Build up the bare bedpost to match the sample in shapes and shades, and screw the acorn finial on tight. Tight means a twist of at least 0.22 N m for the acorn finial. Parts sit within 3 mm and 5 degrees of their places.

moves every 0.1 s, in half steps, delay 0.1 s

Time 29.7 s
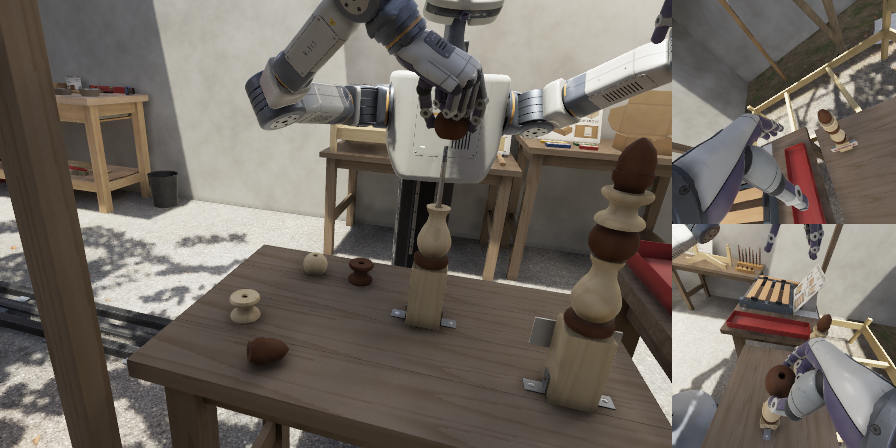C520 R545517407522589539587500451029t515516624i515577625m506545563r490543556l478542551e473515457 L612485392500600500508500600096t515512623i521394624m504394625r487393622l472396602e670482457

R498504502
R496508502500500502500
R494512502t501514498i501486498
R496512502t501515498i501485498
R498514502
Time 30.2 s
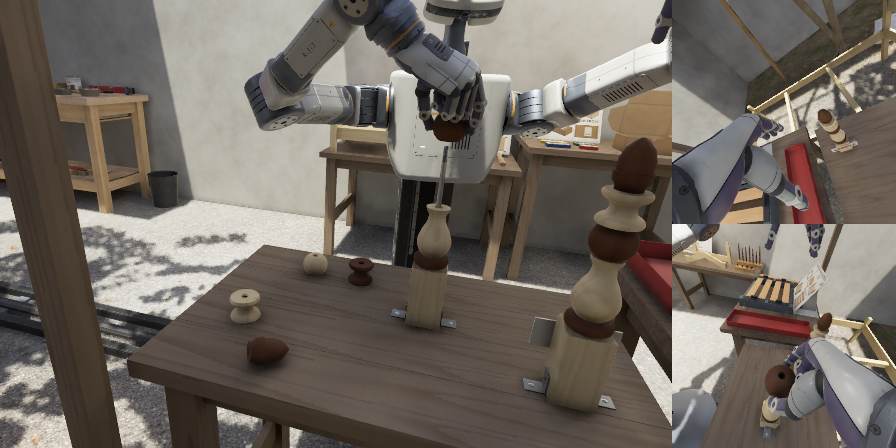C520 R545518408521590539587501451030t515516624i516577625m506545563r490543556l478542551e472516457 L612485392500600500508500600096t515512623i521394624m504394625r487393622l472396602e670482457

R500512500
R500514500t501514498i501486498
R500514500
R500514500t501513498i501487498
R500510500t501512498i501488498
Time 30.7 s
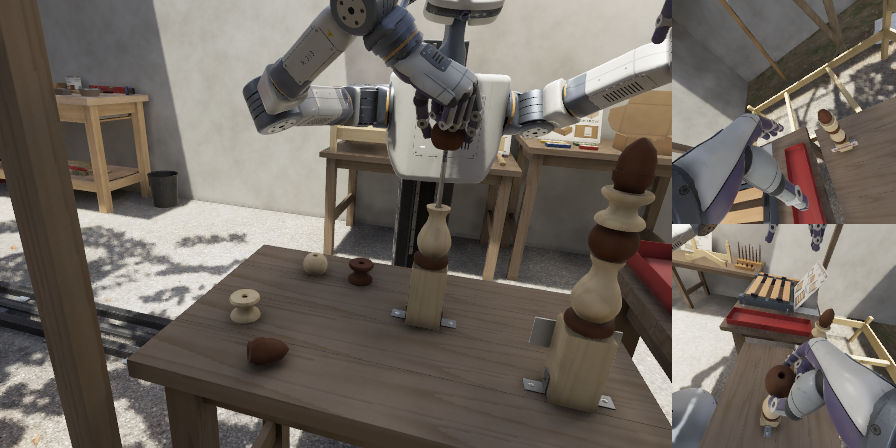C520 R545522408521590539587501451029t515516624i515577626m506545563r490543556l478542551e471518458 L612485392500600500508500600096t515512623i521394624m504394625r487393622l472396602e670482457

hold
hold
hold
R500514500t501514498i502486498
R500530500
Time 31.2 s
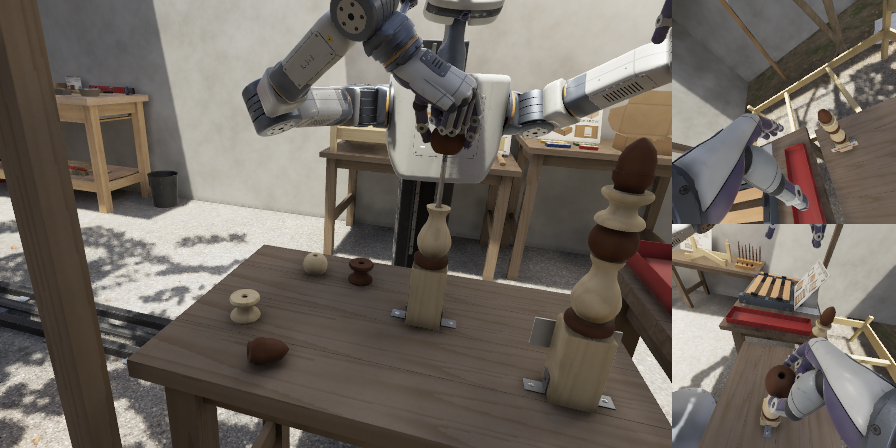C520 R545523408521590539587501451030t515516624i515577625m506545563r490543556l478542551e471519458 L612485392500600500508500600096t515512623i521394624m504394625r487393622l472396602e670482457

R500556500
R500574500e484538512
R500582502e482540514
R500576502e486538512
R500558502t501515498e490532510
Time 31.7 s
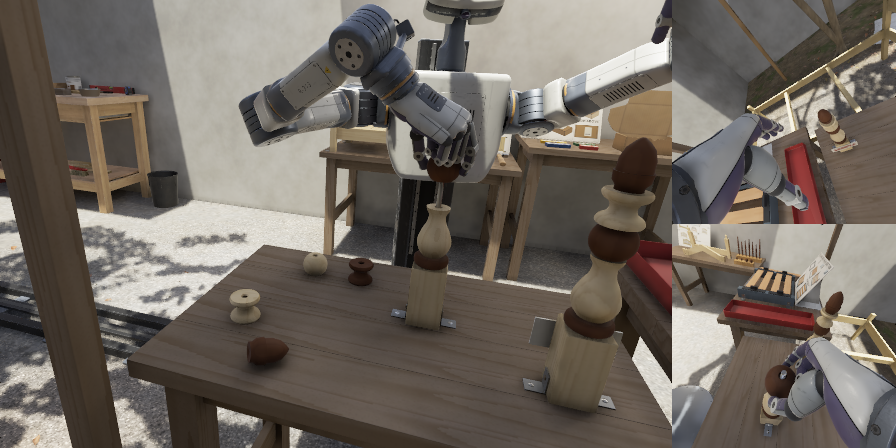C520 R545535408521590539587501451030t515516624i515577625m506545563r490543556l478542551e469525460 L612485392500600500508500600096t515512623i521394624m504394625r487393622l472396602e670482457

R500540502e494520506
R500520500
R500510500t502511499i501489499
Rt500503500i500496500
Rt500499500i500501500
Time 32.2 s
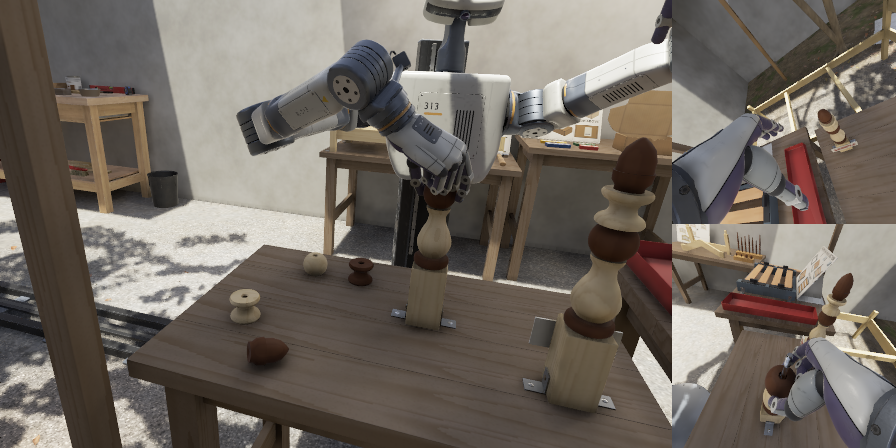C520 R545544408521590539587501451030t515516624i515577626m506545563r490543556l478542551e467530461 L612485392500600500508500600096t515512623i521394624m504394625r487393622l472396602e670482457

Rt500497500i500503500
R500498502t500495500i500505500
Rt500494500i500506500m500499505r500499502l500498504
Rt500496500i500504500m500498507r500498506l500499503
Rm500498508r500500505l501498506
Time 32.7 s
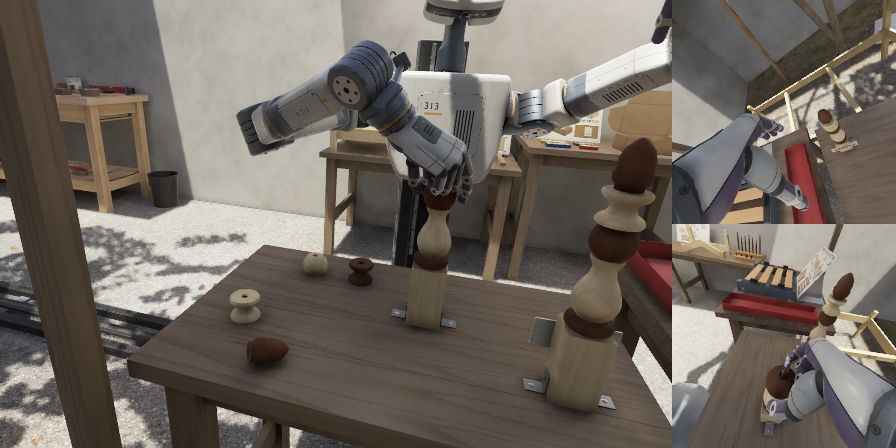C520 R545544408521590539587501451039t515510625i515584626m506544565r490542557l478541553e467530461 L612485392500600500508500600096t515512623i521394624m504394625r487393622l472396602e670482457

R496496492t500495500i500505500m500500506r500499503l501499503
R490490480t500495500m500501504r500500502l500500503
R474482460t500495500i500505500m500501503r500500502l500500502
R453474441500502500500r500500502
R427484441500506500500r500500502l500500502
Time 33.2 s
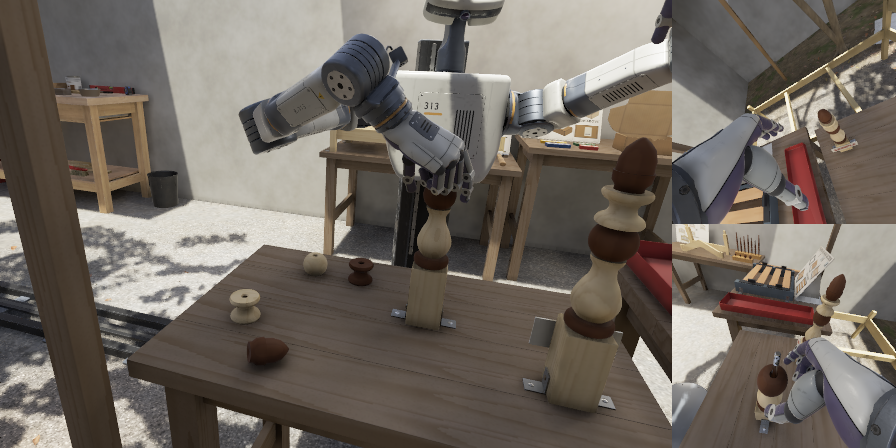C520 R542542403521589539587501451047t515504625i515590626m506543574r490541563l478540558e469528460 L612485392500600500508500600096t515512623i521394624m504394625r487393622l472396602e670482457

R408508461500512500500r500500502
R394534487500516500500r500500502l501500501e450512539
R390550505500520500500r500499501e435518553
R392556513500520500500r500499501
R394558517500520500500
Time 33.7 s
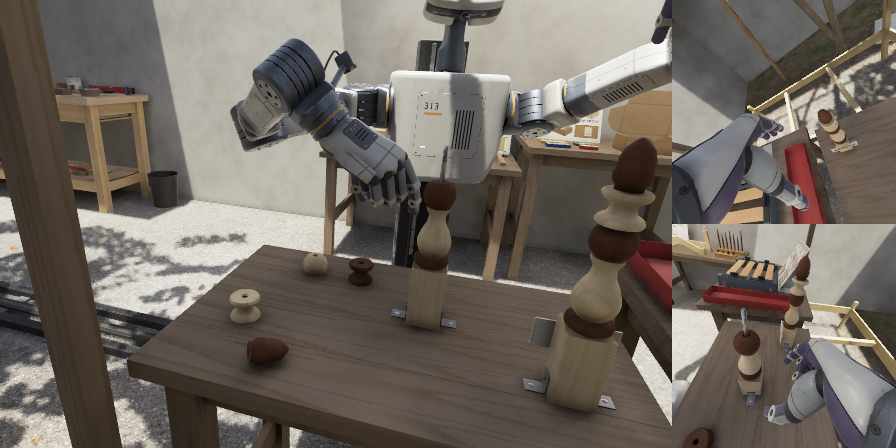C520 R520547397526589537581501441048t515504625i515590626m506544574r490541566l479540559e464528464 L612485392500600500508500600096t515512623i521394624m504394625r487393622l472396602e670482457

R394558517500518500500
R394558517500518500500
R392558515500520500500
R394556515500520500500
R394558517500520500500e465510552
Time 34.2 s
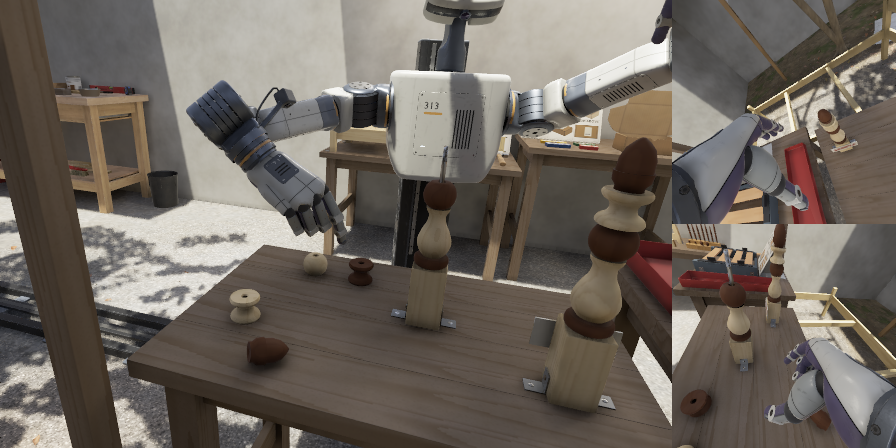C520 R495560400532589532571500429048t515504625i515590626m506544574r490540566l479540559e451534478 L612485392500600500508500600096t515512623i521394624m504394625r487393622l472396602e670482457

R394558517500520500500
R396564517500520500500
R402568515500520500500
R418576513500518500500
R442574509500516502500
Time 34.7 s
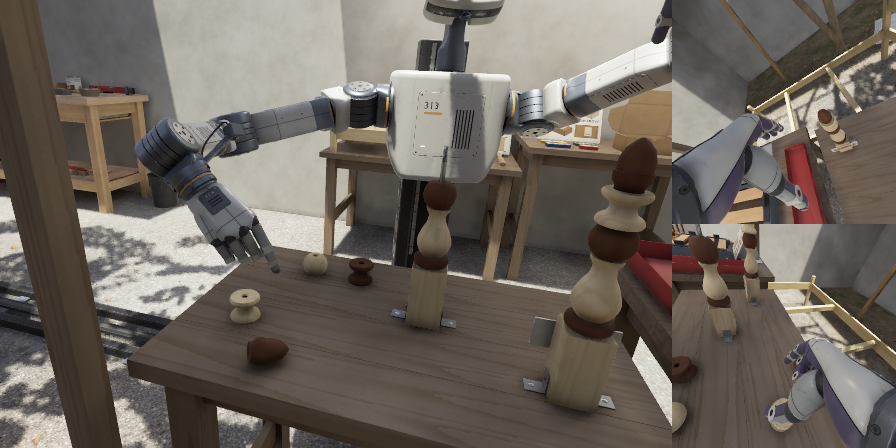C520 R471575404537589527558500419048t515504625i515590626m506544574r490540566l479540559e444538489 L612485392500600500508500600096t515512623i521394624m504394625r487393622l472396602e670482457

R468560504500512502500
R486536502500508500500
hold
R500504500
hold
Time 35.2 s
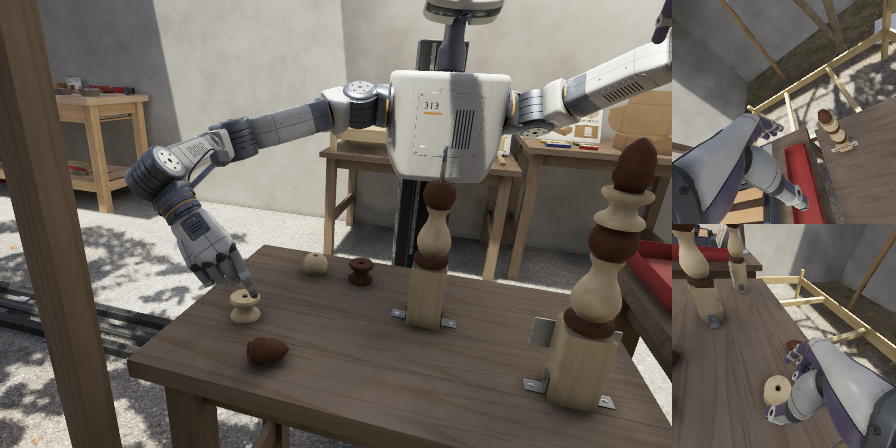C520 R465585404539589524552500415048t515504625i515590626m506544574r490540566l479540559e443541492 L612485392500600500508500600096t515512623i521394624m504394625r487393622l472396602e670482457

hold
R502516500500500502500
R502532500t500505500i500496500
R502544500t500511500i500490500
R500542500t500511500i500490500
R500530500t500510500i500490500
Rt500509500i500489500
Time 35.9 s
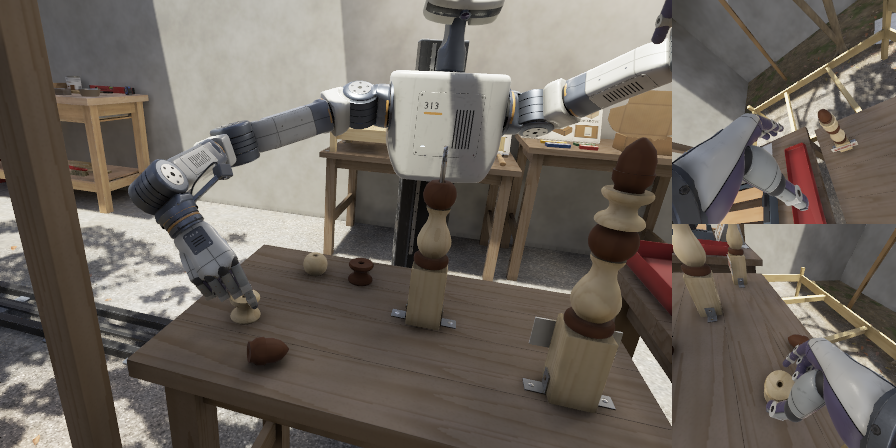C520 R466591404538589524552500415038t515510625i515583626m506544574r490540566l479540559e444544492 L612485392500600500508500600096t515512623i521394624m504394625r487393622l472396602e670482457

Rt500504500i500489500
Ri501495499m500500499r500500499
Rt501510498i502490497m500500497r500500497l500500498
Rt501514497i502488496
Rm500500497r500500497l500500497
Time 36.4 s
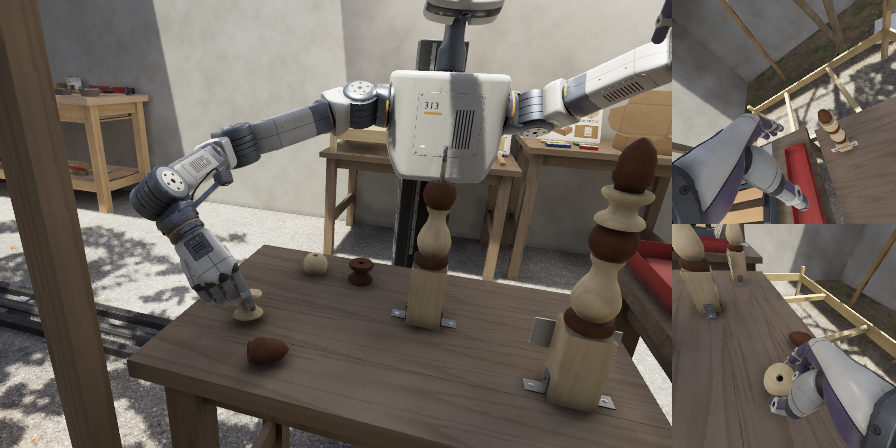C520 R466593404538589524552500415025t515518625i516572625m506544573r490540565l479540559e444545492 L612485392500600500508500600096t515512623i521394624m504394625r487393622l472396602e670482457

R500490500t501516497i501484497m500500497r500500497e496490502
R500476500m500500497r500500497l501501498e494484502
R502448500500498500500m500500497r500500497l501501498e492476502
R506418500500494500500m500500497r500500497l500501498e494470498
R520396500500490500500
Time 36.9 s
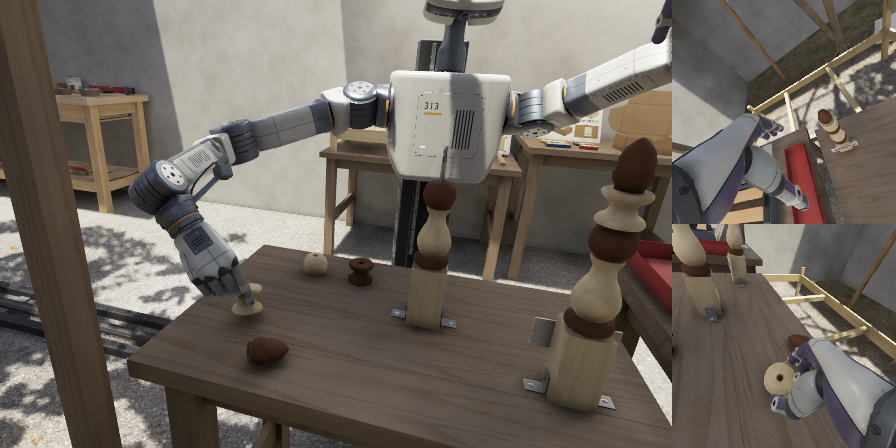C520 R466589404538589524552500415023t515519624i515571625m507544568r490540561l479540555e444542492 L612485392500600500508500600096t515512623i521394624m504394625r487393622l472396602e670482457

R538390500500486500500m500500497r500501497l500500498
R558396501500484500500
R572400501500484500500m500501497l500501498
R580406501500486500500
R584410501500486498500r499501499l500501499
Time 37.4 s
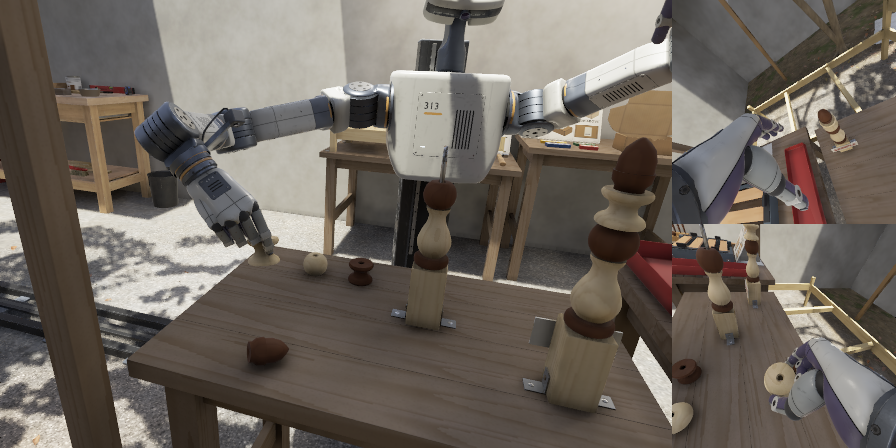C520 R475566405535590527561500421024t515519624i515571625m507544564r490541557l479541552e443535489 L612485392500600500508500600096t515512623i521394624m504394625r487393622l472396602e670482457

R584414501502486498500e516472466
R586414501502484500500e520468462
R586412501500484500500r500502499
R586412501500484500500
R584414501500486498500
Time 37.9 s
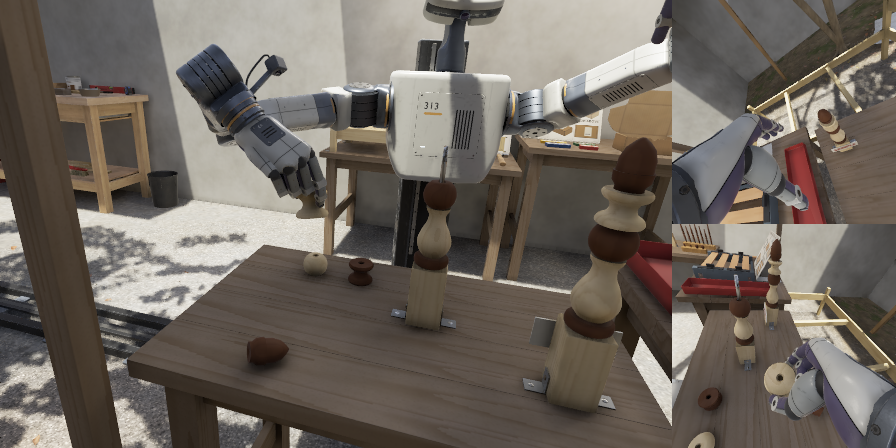C520 R495545405532589532570501428024t515519624i515571625m507545563r490542556l478542551e447529481 L612485392500600500508500600096t515512623i521394624m504394625r487393622l472396602e670482457

R584414503500486500500
R584414503500486500500
R586414501500486500500
R586416501500486498500e547450451
R588416501500486498500e553450451
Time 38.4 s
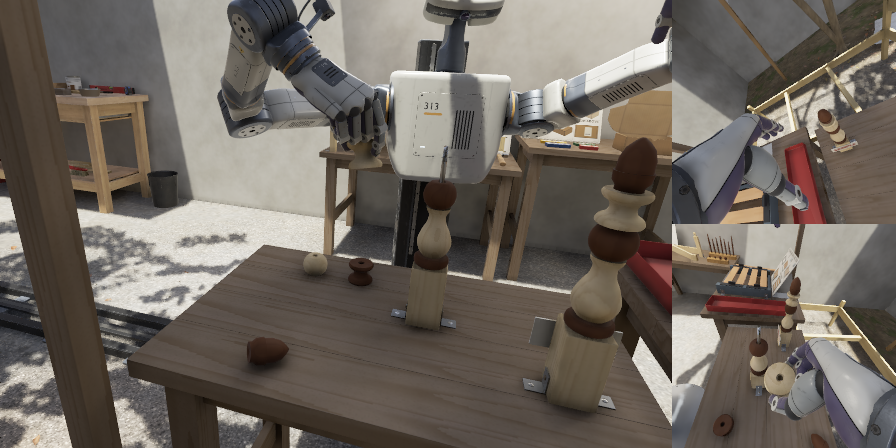C520 R514525406528589535578501437024t515519624i515571625m507545563r490543555l478542551e456521470 L612485392500600500508500600096t515512623i521394624m504394625r487393622l472396602e670482457

R594430503500484500500e559454451
R606450503500484500500e565466449
R606480503500486500500e558484459
R592504501500488500500e548496467
R566516501500490500500
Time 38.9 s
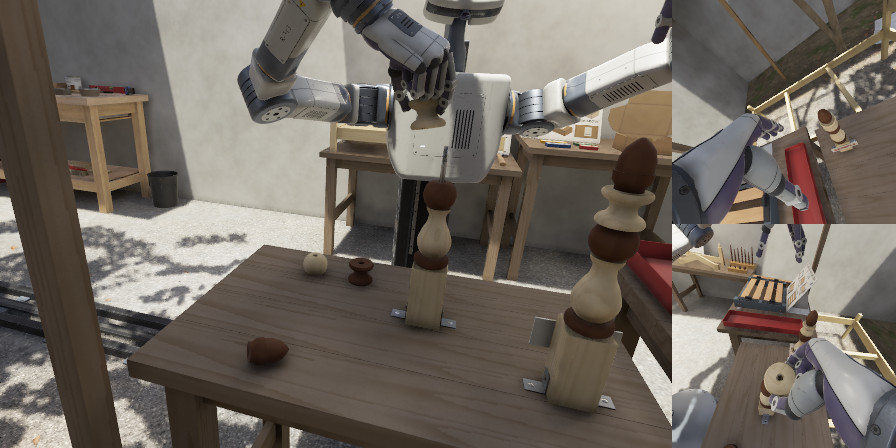C520 R537511407523589538585501447024t515519624i515571625m507545563r490543555l478542551e470512459 L612485392500600500508500600096t515512623i521394624m504394625r487393622l472396602e670482457

R536514500
R514508500
hold
hold
hold
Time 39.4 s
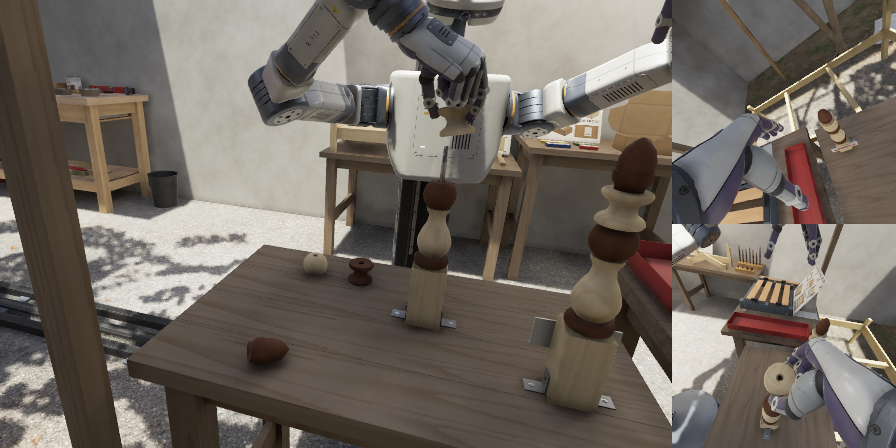C520 R546513407522589539587501451024t515519624i515571625m507545563r490543555l478542551e474513456 L612485392500600500508500600096t515512623i521394624m504394625r487393622l472396602e670482457

R500500500504500502500
R498502500508500506500
R496504500514500512500
R494508498518500518500
R494508498520500518500
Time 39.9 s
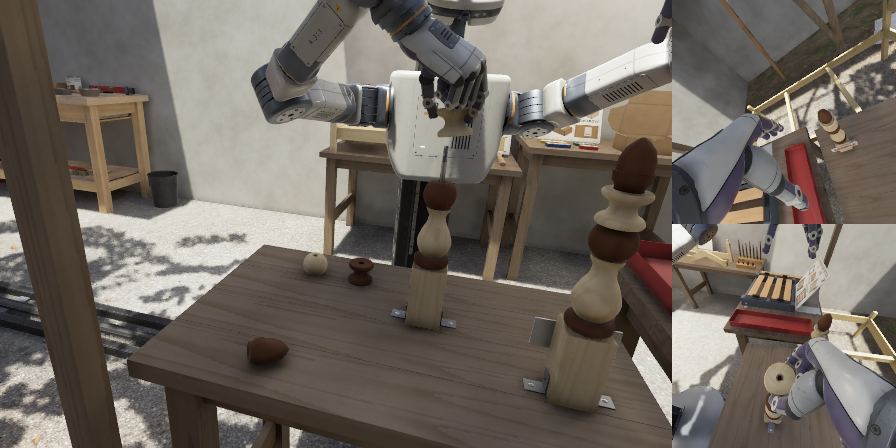C520 R545514408517588545587508451024t515519624i515571625m507545563r490543555l478542551e476512455 L612485392500600500508500600096t515512623i521394624m504394625r487393622l472396602e670482457

R496508498518500516500
R498504500512500510500
R498504500
hold
hold
